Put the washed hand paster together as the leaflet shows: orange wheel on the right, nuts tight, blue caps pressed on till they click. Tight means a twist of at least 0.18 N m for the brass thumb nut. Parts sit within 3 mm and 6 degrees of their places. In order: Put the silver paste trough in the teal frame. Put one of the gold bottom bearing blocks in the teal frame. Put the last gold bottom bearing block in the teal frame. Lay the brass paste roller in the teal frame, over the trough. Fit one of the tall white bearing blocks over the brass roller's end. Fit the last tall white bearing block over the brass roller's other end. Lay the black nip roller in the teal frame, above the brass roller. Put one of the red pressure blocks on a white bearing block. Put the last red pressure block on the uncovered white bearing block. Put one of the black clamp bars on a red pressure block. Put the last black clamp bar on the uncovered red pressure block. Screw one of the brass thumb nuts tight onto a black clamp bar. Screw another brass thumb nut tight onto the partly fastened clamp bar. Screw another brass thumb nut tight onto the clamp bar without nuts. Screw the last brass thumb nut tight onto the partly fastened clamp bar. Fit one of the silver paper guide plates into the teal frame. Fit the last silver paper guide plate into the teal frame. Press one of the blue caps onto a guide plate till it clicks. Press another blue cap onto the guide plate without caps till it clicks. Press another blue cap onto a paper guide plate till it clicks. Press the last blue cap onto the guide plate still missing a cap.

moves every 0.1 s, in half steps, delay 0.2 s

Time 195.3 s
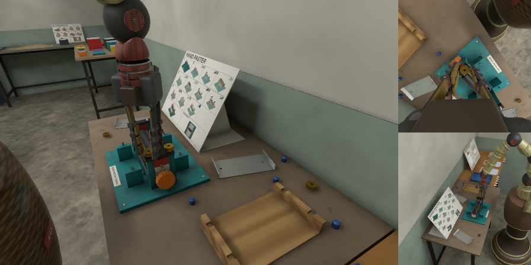C529 R469571368499600500400499509032e424411339

R500496496503390499500
R499498497501390498500
R499498497500390500500
R499498497500390500500
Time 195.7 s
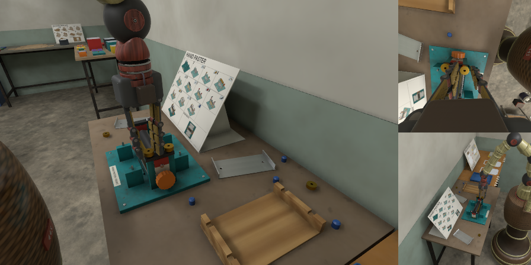C529 R469570368499600500426499433032e424411338

R499496497502392501500
R499496497502392501500
R501496498501390498500
R501498498501390498500
